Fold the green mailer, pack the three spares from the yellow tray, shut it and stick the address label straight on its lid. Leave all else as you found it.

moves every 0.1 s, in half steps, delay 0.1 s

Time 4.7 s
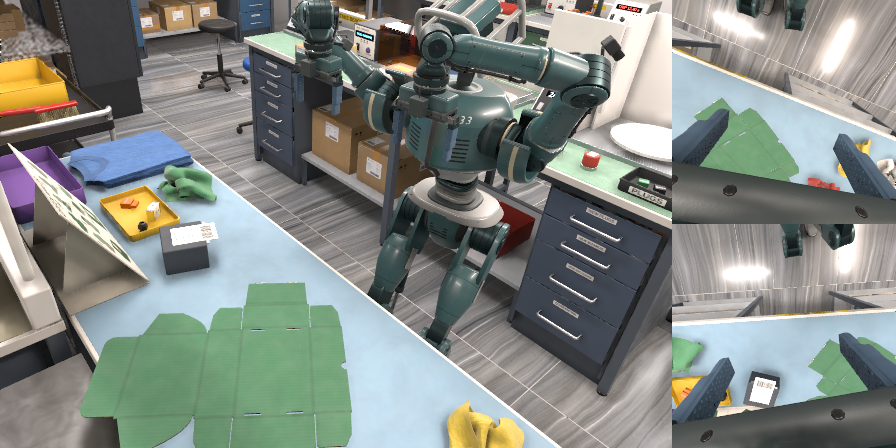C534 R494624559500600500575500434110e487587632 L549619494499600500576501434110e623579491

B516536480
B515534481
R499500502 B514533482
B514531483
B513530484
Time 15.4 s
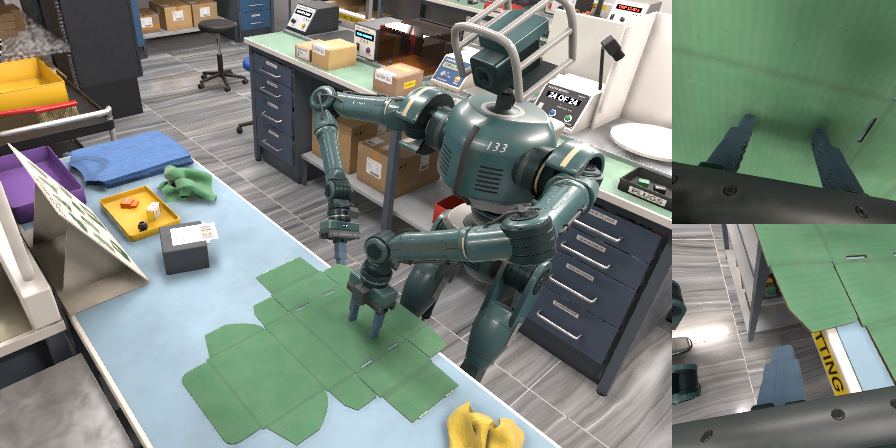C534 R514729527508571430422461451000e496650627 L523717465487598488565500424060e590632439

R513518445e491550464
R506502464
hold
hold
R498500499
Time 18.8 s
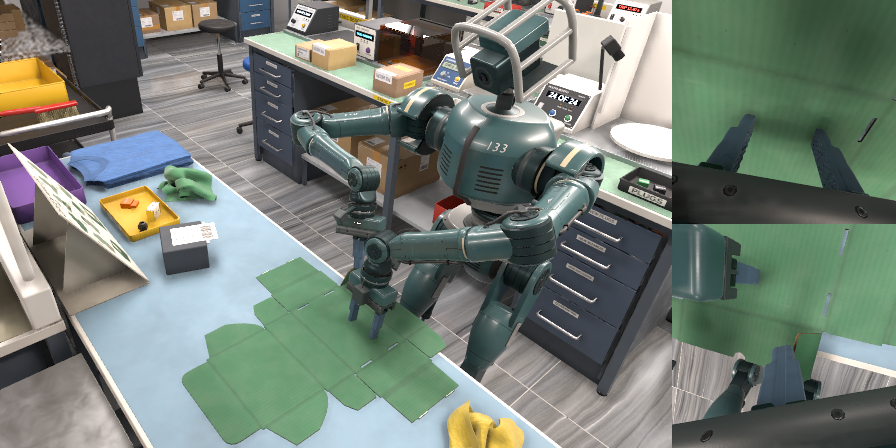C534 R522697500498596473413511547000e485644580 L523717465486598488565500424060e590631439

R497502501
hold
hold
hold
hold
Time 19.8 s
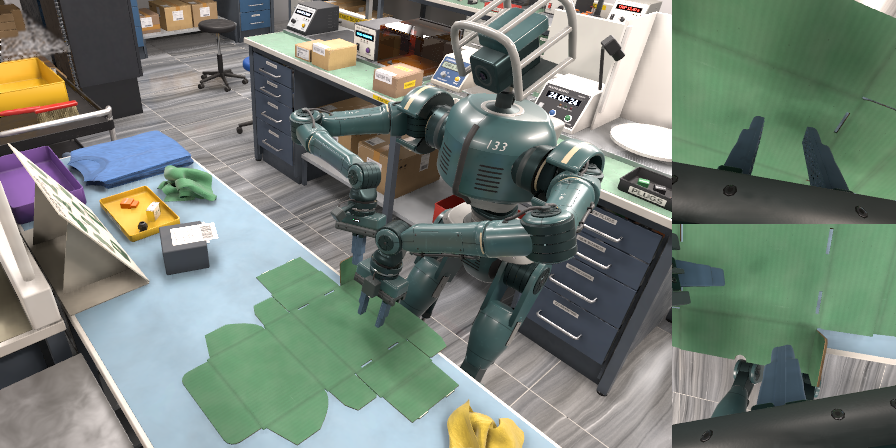C534 R521697500498596474413511548000e485644580 L531707463483599496579511439033e604626431

R495502491502502501540 L572498486530446512500
R474512457507520503540 L574500488530446512500
R450524420513538505540 L574500488530446512500e611512480
R442538404515544506540 L572502486528446511500
R445548411513542505540 L572500488528446511500
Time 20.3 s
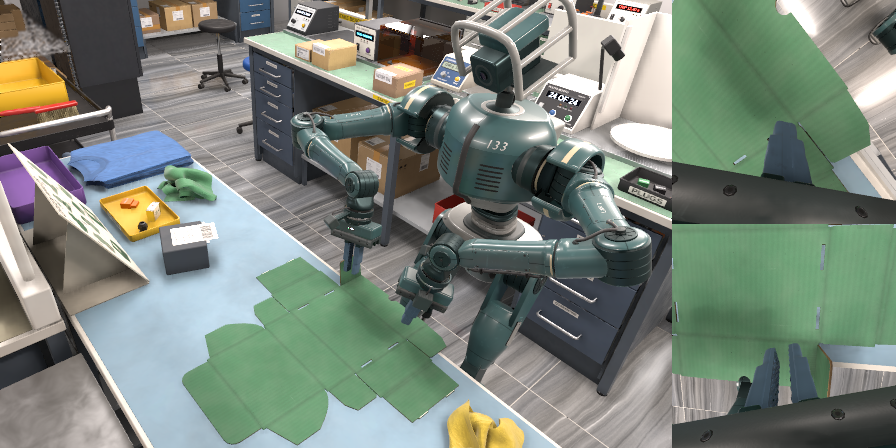C534 R514701489492598481423506563021e488645565 L550706459470595511595531490000e634630424

R465560443509528504534 L572500488530448512500
R483570474505514504500 L572500488530448512500
R493568491 L572502488530446512500
R496556499 L569506489530448512500
R500532500 L559528491528452516500
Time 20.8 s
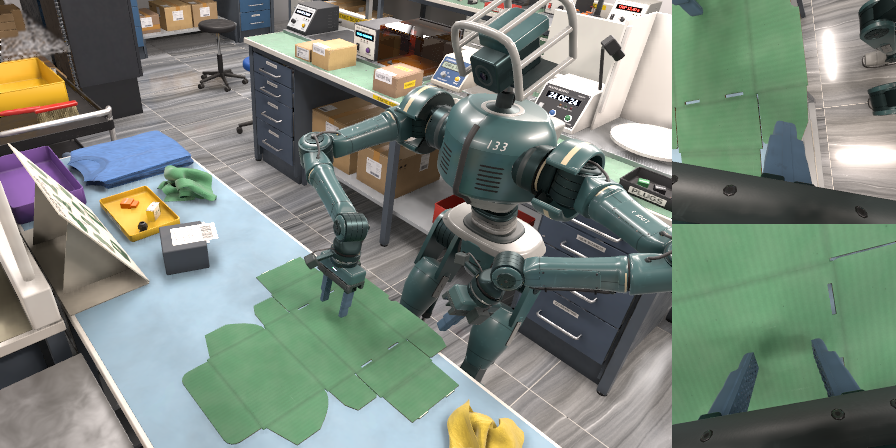C534 R507717478487599489435499576060e493652555 L570706455453586517582536545000e668637430

L543556494527458519500
L513588499521476523500
L485604505512490524500
L463586518506500517500
L447556526504502512500
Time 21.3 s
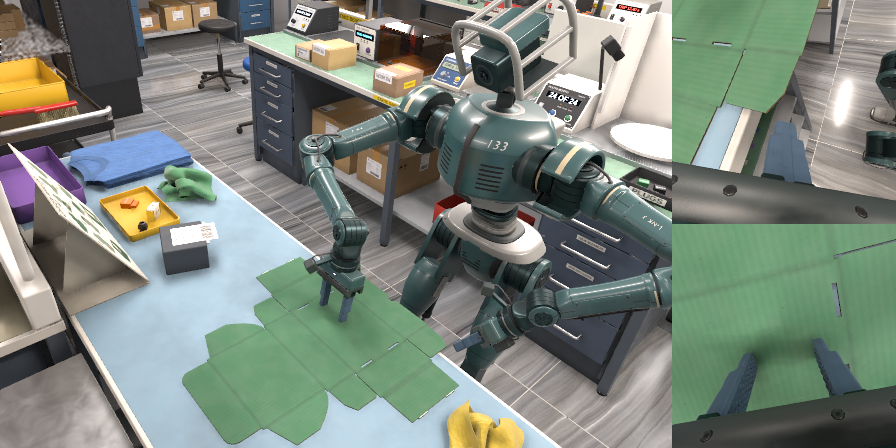C534 R507718478487598488435500576059e493652556 L575726456433573518561538570000e670645431

L445528523501500507500
L457510517
L474498507
hold
hold
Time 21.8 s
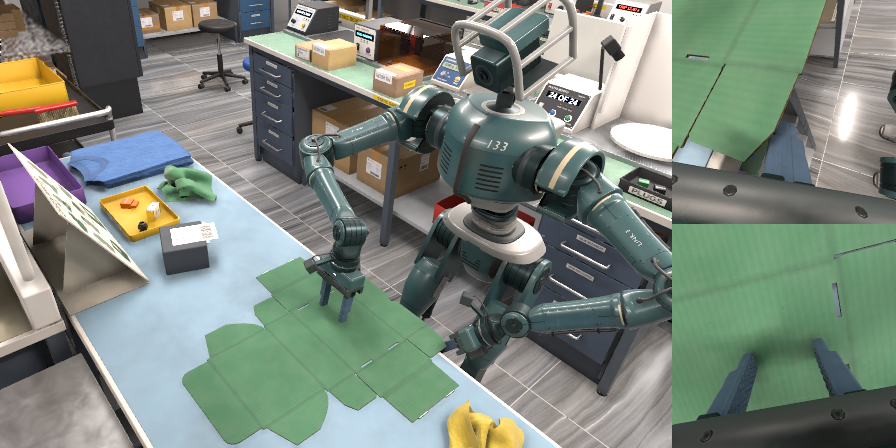C534 R507718478487598488435500576059e493652556 L565731460431569519559540570000e663653429

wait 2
L498502499
L498488499
L501462498e508470497
L501440498e510458497
L499436497
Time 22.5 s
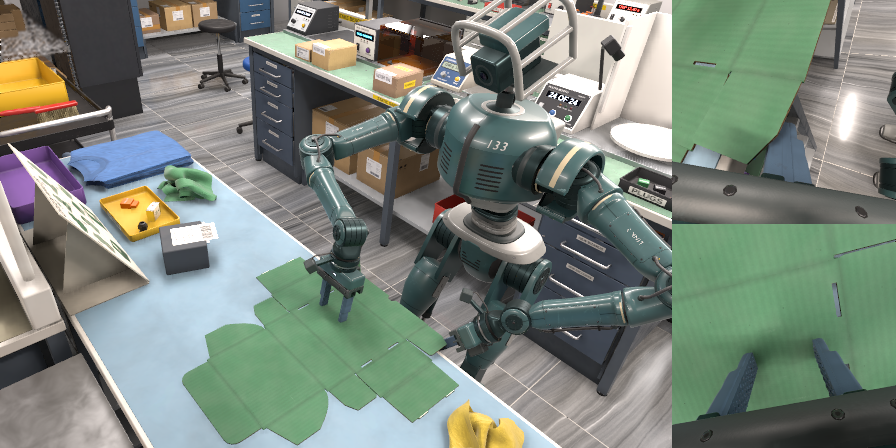C534 R507718478487598488435500576059e493652556 L565723460430569519559541570000e665648429

L495440496506496496500
L490448492516484487500
L479454494525476480500
L465460501529474477500
L456468513529472477500
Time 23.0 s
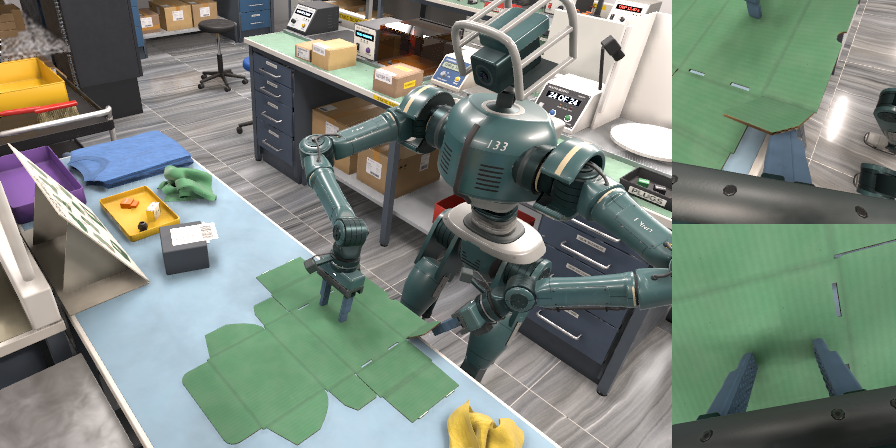C534 R507718478487598488435500576059e493652556 L562710459435574519553525581000e662642428

L454482529531468476500
L457498539531468476500
L460516542531468476500e422508486
L463534539527472481500e431514490
L470548531519480486500
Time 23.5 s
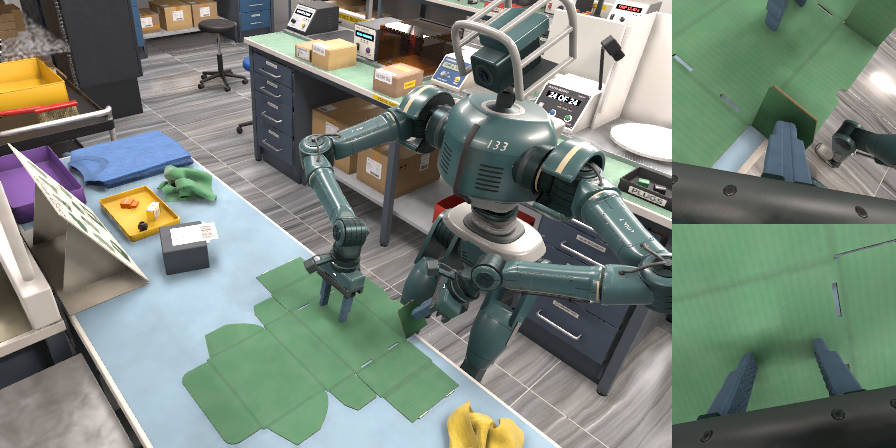C534 R507718478487598488435500576059e493652556 L551709468446581524529491595000e643643424

L480532522509478484500
L489494517494466476500
L495466513486454471500
L496456509482450469500
L496456509482450469500
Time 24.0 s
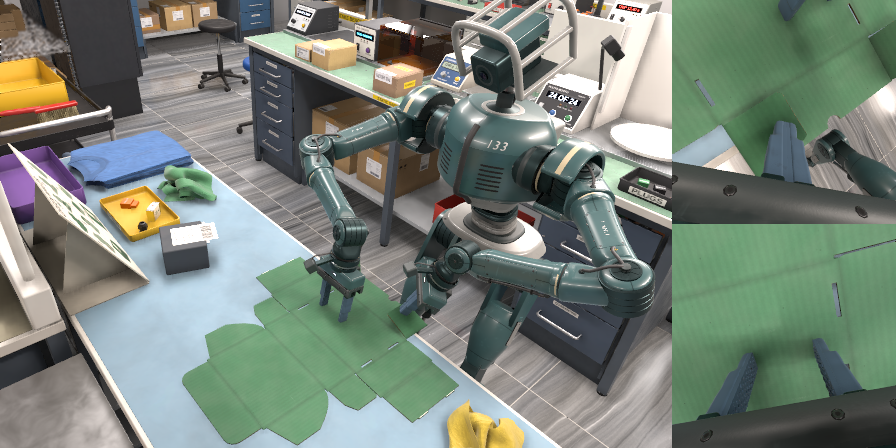C534 R507718478487598488435500576059e493652556 L547709474458590508496489599000e625643424

L498456510480450468500e392458524
L499466508484460474500e413464524
L499484502493480486500e460480514
hold
hold
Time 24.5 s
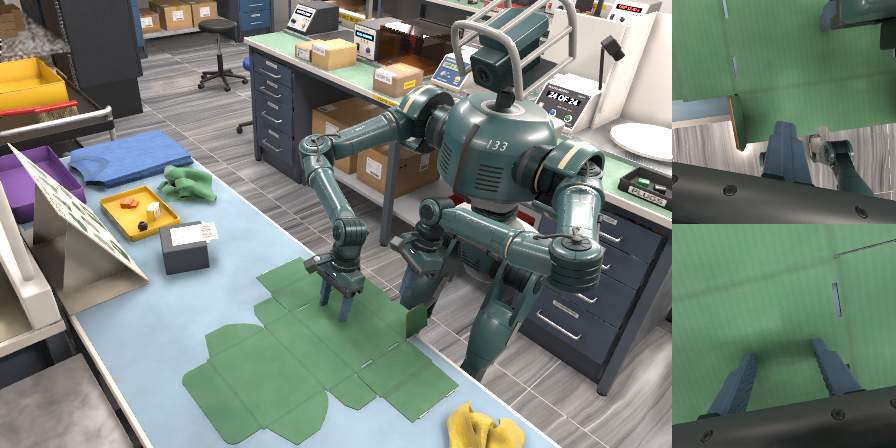C534 R507718478487598488435500576059e493652556 L547701476478597486464505593000e608637429

L498502499
hold
hold
hold
R486466503499498497500 L499520523501476507500
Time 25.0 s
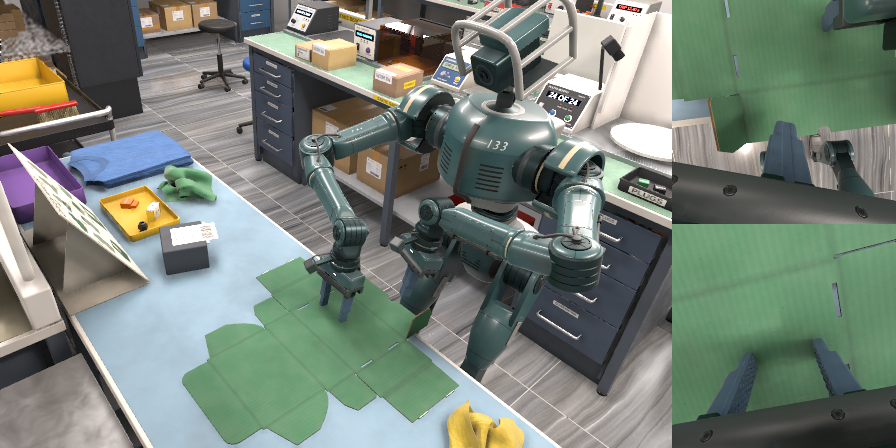C534 R507718478487598488435500576059e493652556 L547701476478597486465505593000e608637429

R467418508495496491500 L501542546500454515500
R442398516481492482500 L503566551499452514500
R425416526470488468500 L503574542498462510500
R412440532460484460500 L499552523500478506500
R409458533457482457500 L499522508
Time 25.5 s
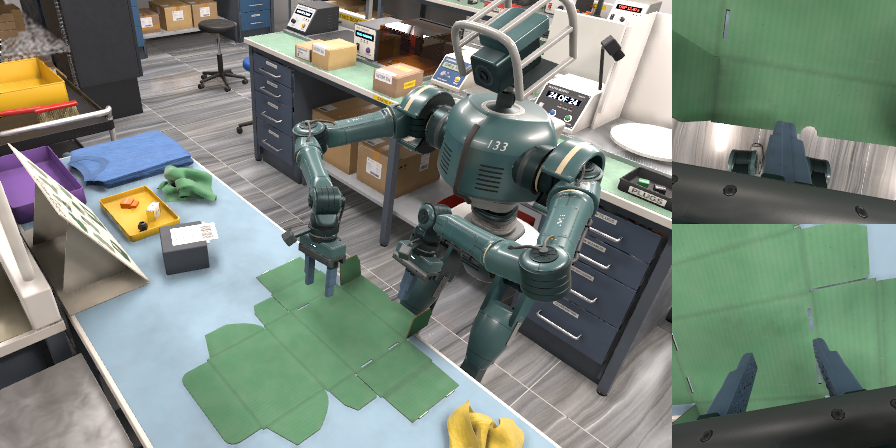C534 R494698482505596472432524569060e486648576 L547715486475594478436501577000e598649435

R407466534457480457500 L502514501
R404474531459482458500 L501520498
R404500520468486468500 L501524498
R409528507478490480500 L500524500e500506500
R435532500488494491500 L500520500
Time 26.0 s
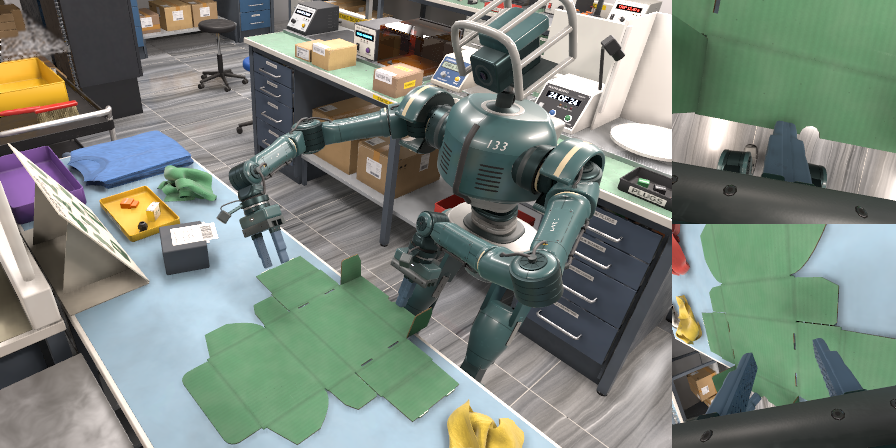C534 R468693490541573445439567544060e487655581 L547719487474594477435500576000e598652435

R473518498 L500512500
R496504499500500500500
hold
hold
R501504496
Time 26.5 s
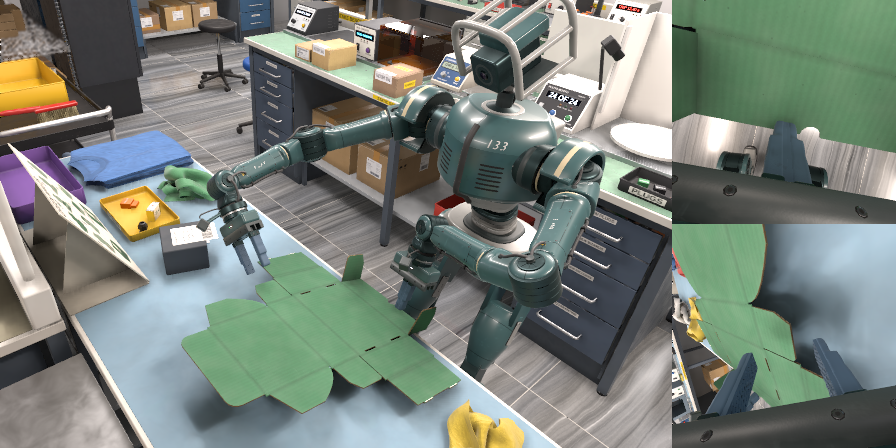C534 R462697490543570443441570540060e487656578 L547721486474594477435500576000e597652436

R514518480
R529534460503500499500
R539540451
R537536455500500500460
R526516472500500500460
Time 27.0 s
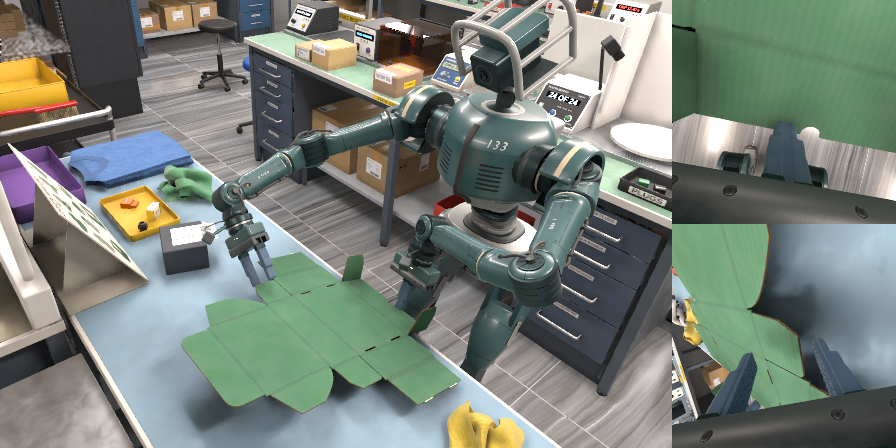C534 R469703482544570444441570541059e489660572 L547721486474594477435500576000e597652436

R513494490500500500460
R507482499500500500460
R504482500500500500464
R504484500
R506484500
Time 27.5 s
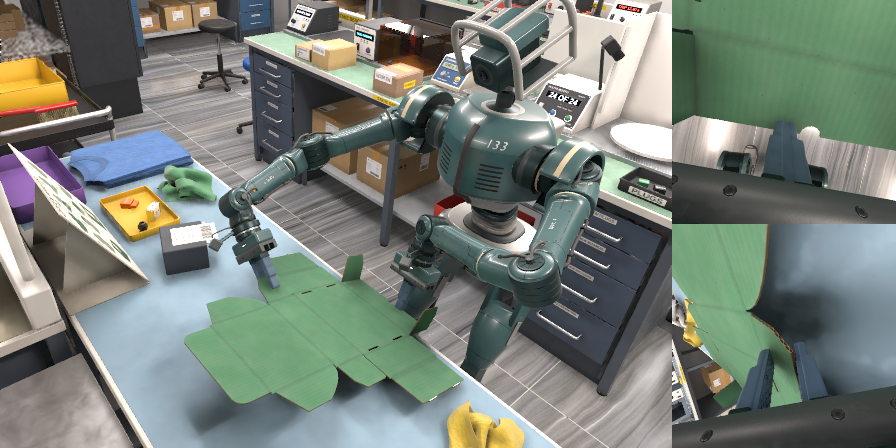C534 R472701479544570444441570541011e489659573 L547721487474594477435500576000e597652436

R503484503
R499488502499500502500 L499496497500500500540
R497518501494498509500 L499456493500500500540
R497546503490496515500 L497410490500500500540
R500550504486498520500 L496384490500500500540
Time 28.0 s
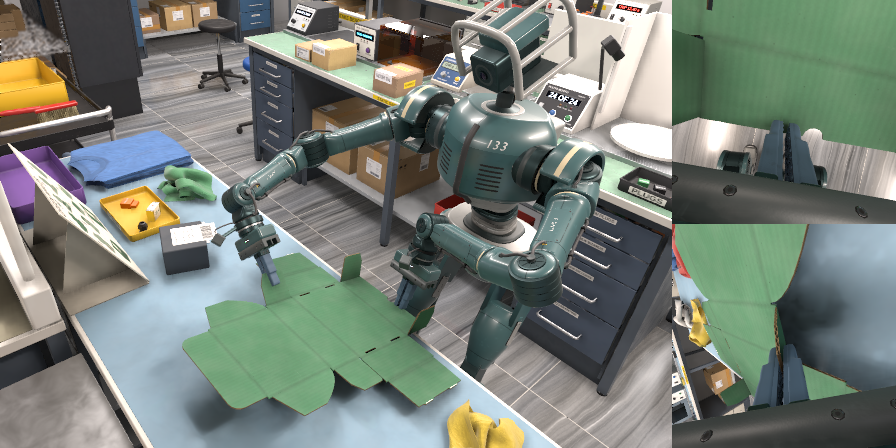C534 R473702479541570441440569540002e489661576 L547715486474594478435500576014e598647434

R503538503483498521500 L497382486500500500532e511426487
R505520504480498522500 L500396468502504505500
R506506507479500526500 L501414442507512514500
R507498509478500528500 L505446416512518524500
R508496507479498526500 L508474400514522529500
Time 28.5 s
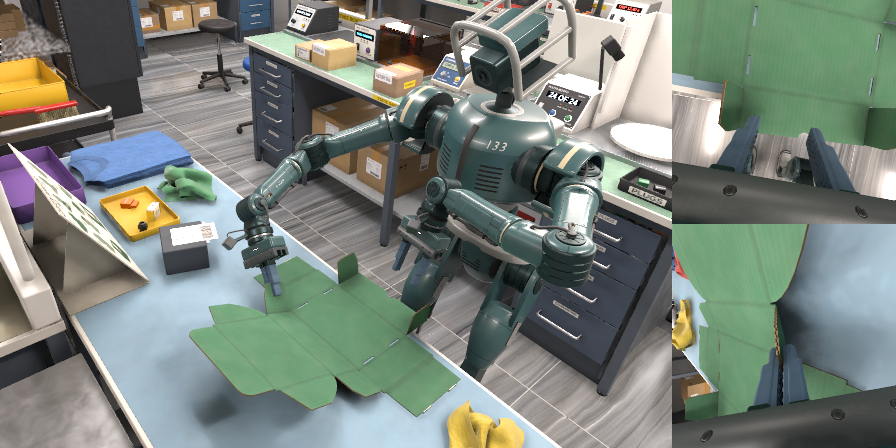C534 R474708480528566430427562528002e490666588 L546687476466592483440492579050e617635426

R508498507479498526500 L507488391515524532500
R508498507481498525500 L504492387515526534500
R506498507487498516500 L496504391513524531500
L482516394514522529500e578514514
L465532400511518526500
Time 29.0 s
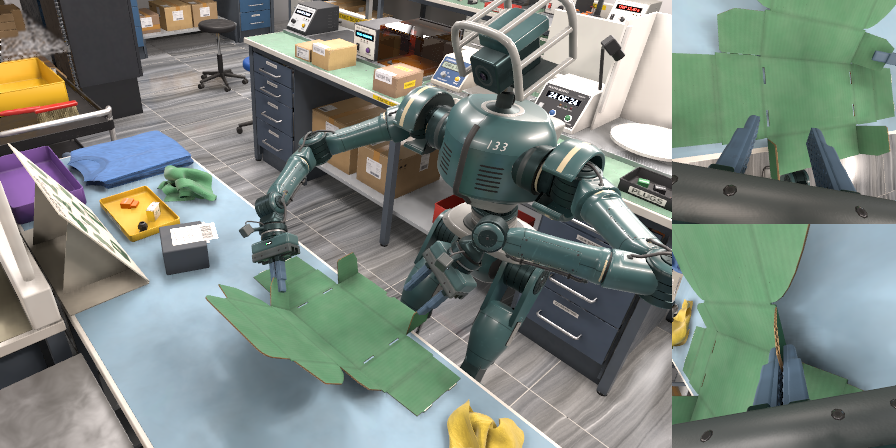C534 R476707482517558420416551519002e491668596 L547686448440580506464466587050e653641425

L452546405508516523500
R500502500501500503500 L447554412509516521500
L444554413509516521500
L444554413507514520500
L449552422507514520500
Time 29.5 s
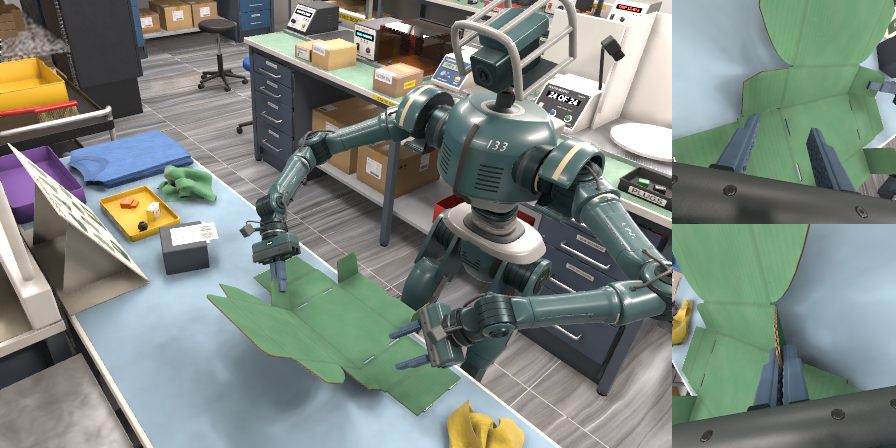C534 R476707482517558421417551520002e491667596 L534698422427565523485452587050e645652425

L467534453506510513500
hold
R500500500
hold
hold
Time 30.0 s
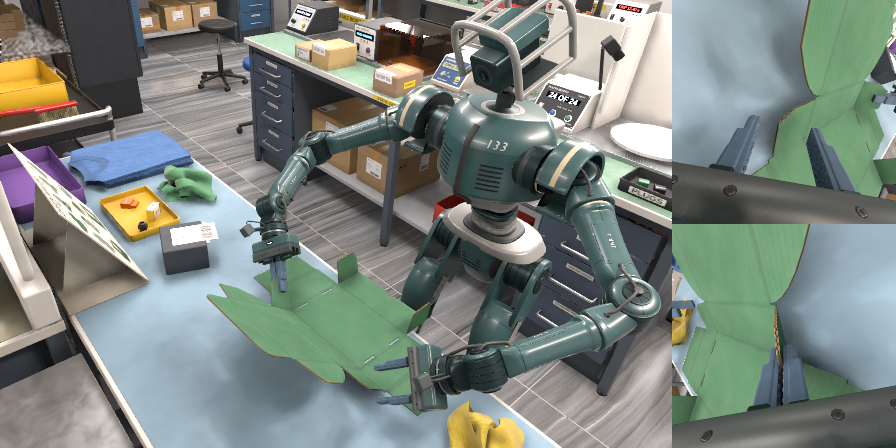C534 R476707482517558421417551520002e491668596 L529704414424558529493449586050e639658426

hold
hold
hold
hold
L483512515501498498500
L466524532503496497500
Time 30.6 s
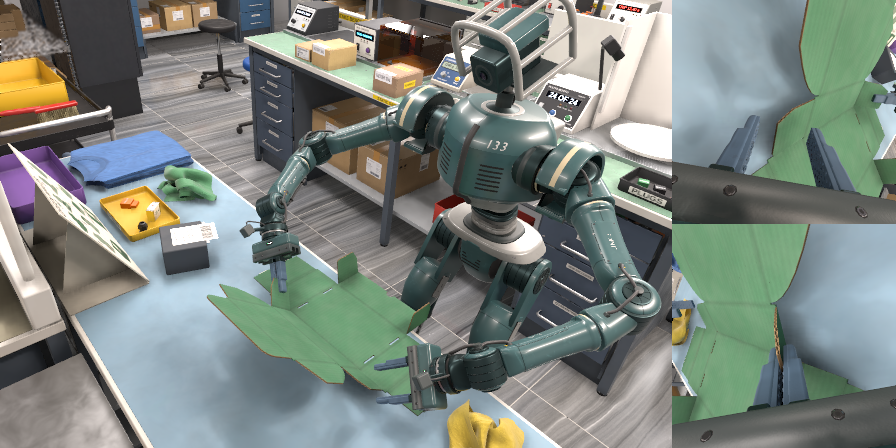C534 R476707482517558421417551520002e491668596 L528705415424559528492449586050e638658426

L458528539504494495500
L462524536504494495460
L480508529501496498460
L499494519500498500460
R504500500 L506484517502500501460
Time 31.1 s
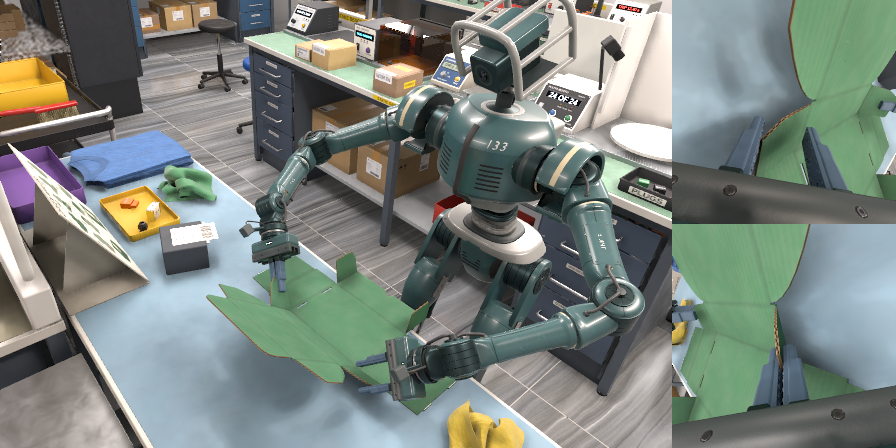C534 R476707482517559421416551520002e491667596 L521708424425560527488447584027e633659426

L507484516
L507484516
R501500496502502501500 L505484515500498496500
R500498494521512502500 L498492506498488478500
R500496489540522503500 L490498503497478460500
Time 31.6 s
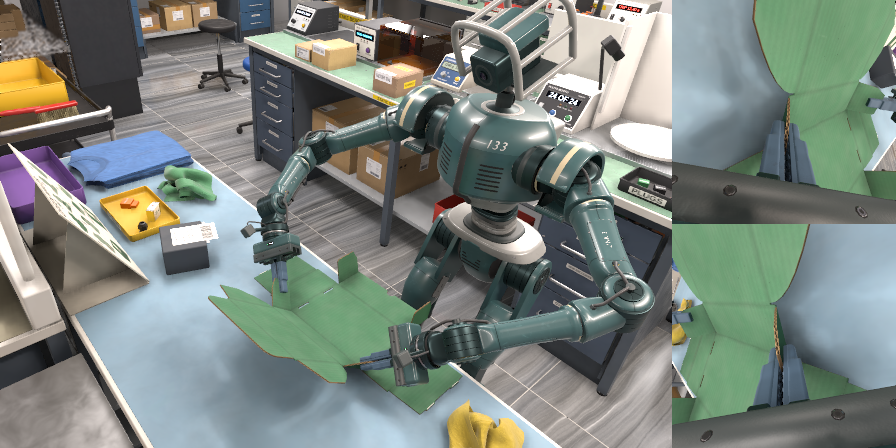C534 R477707482515563424418550526002e490665595 L522705427427564524481448583002e634653425

R501496486549526507500 L487500501494474450500
R502496484552524506500 L485502500492476445500
R501498481553522506500 L483504500492478445500
R499500480553520506500 L480504501492480445500
R501502481555518509500 L480506501490484444500
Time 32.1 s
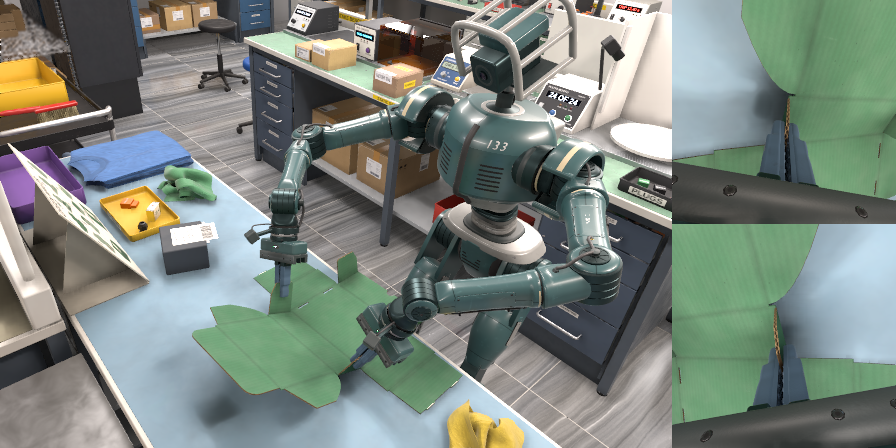C534 R477706477497592461426524563002e487653573 L517705427462593505442472577002e611639428

R502502484551514507538 L482508502491488447538
R502502490533506504500 L490506503494494467500
hold
hold
hold
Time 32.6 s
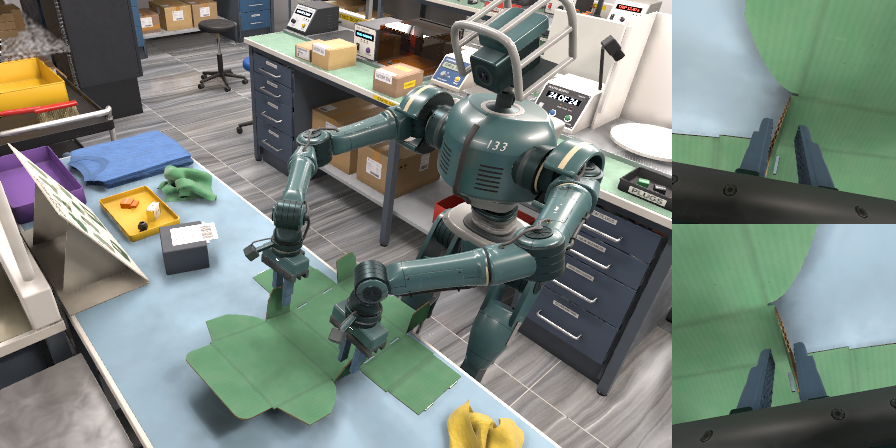C534 R477706475492599485430505571031e491649557 L515706428486599499433492574033e595636435

L498500499
R501500496 L497500503
R503500477499502493500 L483504515504498501500
R506502459498504484500 L471508525507496505500
R510504459493504480500 L469508524513496511500
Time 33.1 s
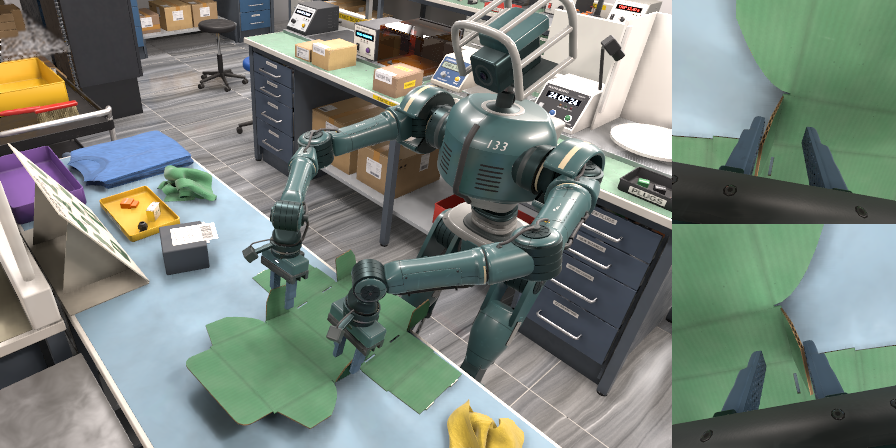C534 R478707470498599484431510572040e494649552 L511706430485599501432489573040e593638437

R514502471487502480500 L477502519517498516500
R515500478481500482500 L483498517519500518500
R516502483480500481500 L484500517519500518500
R515506484480500481500 L487506516519500518500
R515508484481500482500 L486508514519500518500
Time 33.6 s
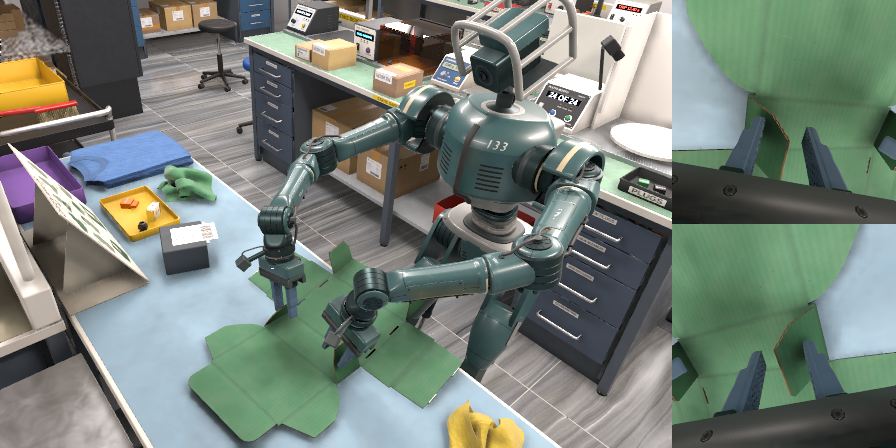C534 R481707464515594469435533569040e494653553 L506707435470594517435467569040e597643435

R512512485481500482500 L489512513519500518500
R511516487481500482500 L489516513519500518500
R511526487485500488500 L489526513513500511500
R513534488492500493500 L489532513506500507500
R509524493 L492524510503500503500
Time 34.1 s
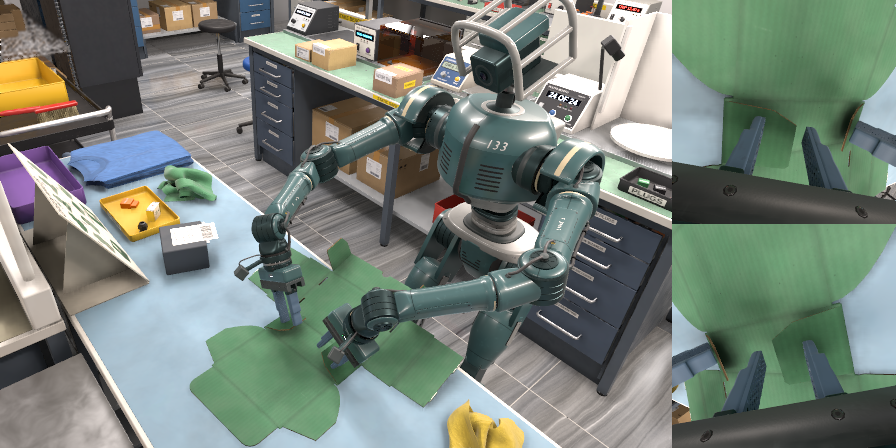C534 R485713461526586457441550563040e495660555 L503712438458587528440451563040e599650434

hold
R503508497
hold
hold
R497488507503492503500 L512488503496494494500e508474490
R490472515506486507500 L525472503490488487500
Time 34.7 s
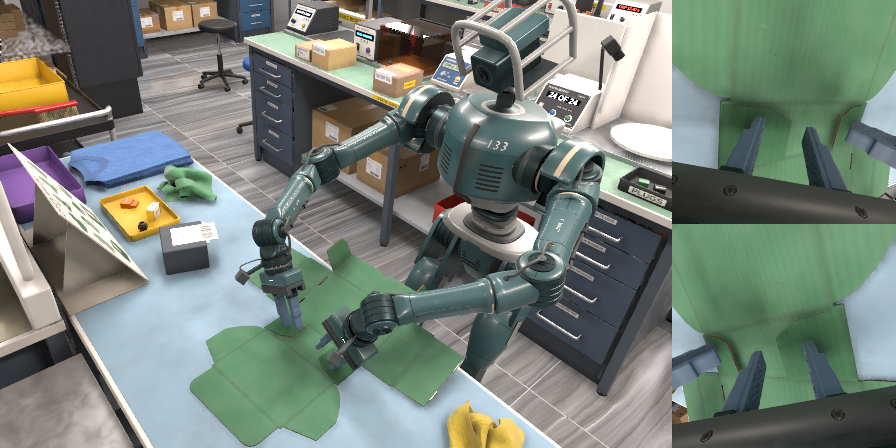C534 R485712461526587458439548563040e495660555 L504712439459587527439452563040e599649434

R482468519512490513500 L529468492482488480500
R483478517518496520500 L526476484476494473500
R483488515523498524500 L522488478473500470500
R481492516523500524500 L523496475471500469500
R479494520523500524500 L527510465471500469500
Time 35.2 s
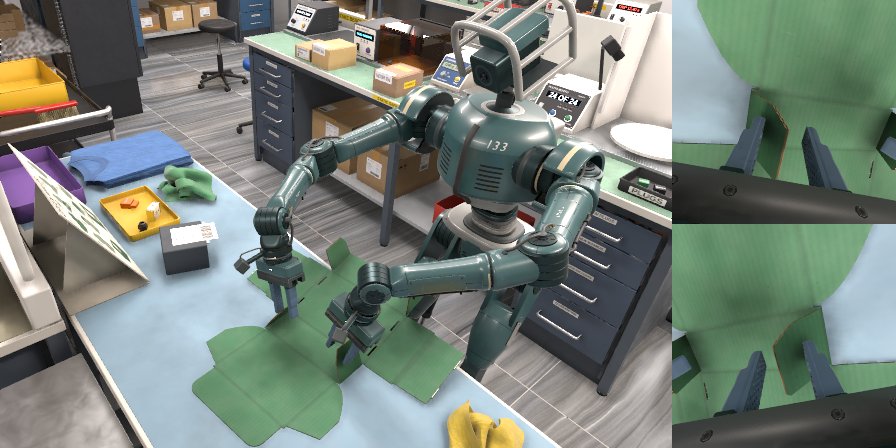C534 R480707466512596475429526565040e495652552 L511707435479598505428482567040e595637435

R478496523521500523500 L524518460474500473460
R478498528523500524500 L514514471483500483500
R479500530521500523500
R488500519511500515500
hold
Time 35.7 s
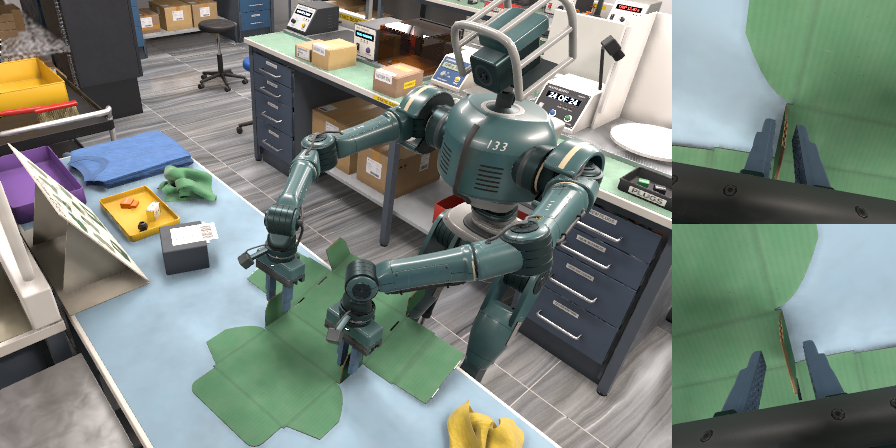C534 R475707472493599492426500568040e495648550 L514709429493599492426500568011e591636438

R499500502502500501500
R500500500503500499494 L500500500497500501500
R507498505503500497500 L505494504487500512500
R511498511504500495494 L510490508476500523500
R514498514505500493500 L513488511470500527500
